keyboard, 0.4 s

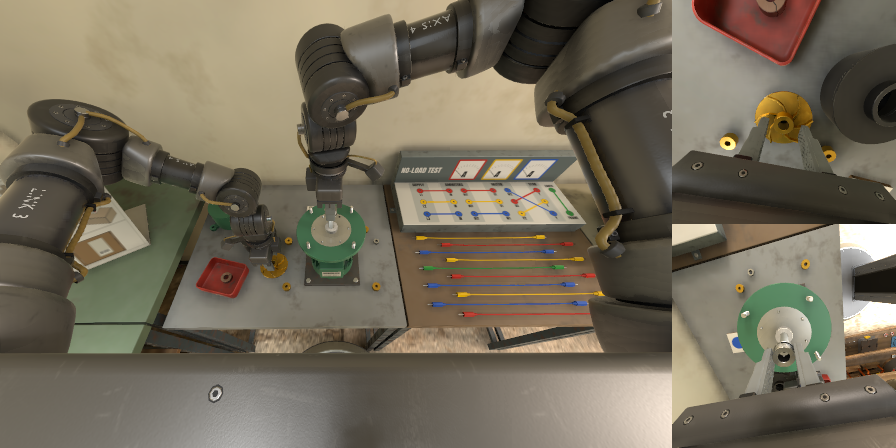R -12 403 322, 0 100 0, 0 0 -100, 28. L -198 630 305, 0 100 0, -1 0 100, 42. Base. Head 0 55. Camera 668, 0 82 57, 100 0 0

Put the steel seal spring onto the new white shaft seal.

R> f26 s1 x28 L> a1 f12
